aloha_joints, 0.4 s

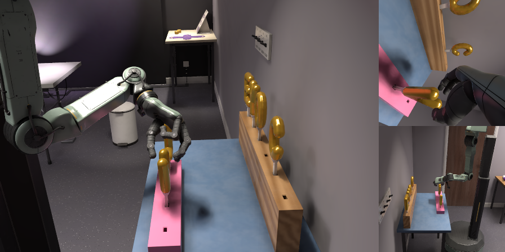R joints -60 -11 118 -60 -104 14, 373 115 219, 10 -76 -64, 99 16 -4, 48, tips 19 22 148, 31 90 150, 8 90 150, -13 49 79. Torso joints 775. Base. Camera 701 -693 670, -27 88 -39, 96 28 -4
[-1.041, -0.190, 2.056, -1.050, -1.822, 0.242, 0.42, 0.019, 0.022, 0.148, 0.031, 0.090, 0.150, 0.008, 0.090, 0.150, -0.013, 0.049, 0.079, 0.775, 0.000, 0.000, 0.000]

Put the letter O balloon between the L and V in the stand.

[-1.094, -0.073, 2.082, -1.084, -1.791, 0.255, 0.42, 0.019, 0.022, 0.148, 0.031, 0.090, 0.150, 0.008, 0.091, 0.150, -0.013, 0.048, 0.080, 0.775, 0.000, 0.000, 0.000]
